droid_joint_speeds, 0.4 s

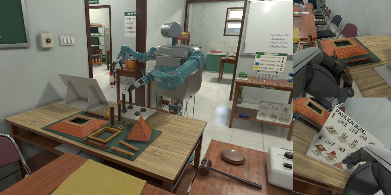R joints -53 60 78 133 80 -74 15, 325 -460 276, 0 0 -100, 100 0 0, 96, tips 15 -12 123, 21 106 124, 4 106 125. L joints 75 10 -97 114 12 -86 146, 442 -108 177, 24 -64 -73, -93 -37 1, 15, tips 16 -31 125, 21 -61 126, 4 -61 125. Torso joints 303. Base. Camera 1362 1096 592, -64 -71 -30, -74 67 2

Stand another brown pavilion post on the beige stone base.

[0.00, 0.00, 0.00, 0.00, 0.00, 0.00, 0.00, 0.00, 0.000, 0.000, 0.000, 0.000, 0.000, 0.000, 0.000, 0.000, 0.000, -0.05, 0.00, -0.04, -0.01, -0.12, -0.01, 0.06, 1.00, 0.000, 0.000, 0.000, 0.000, 0.000, 0.000, 0.000, 0.000, 0.000, 0.000, 0.000, 0.000, 0.000]
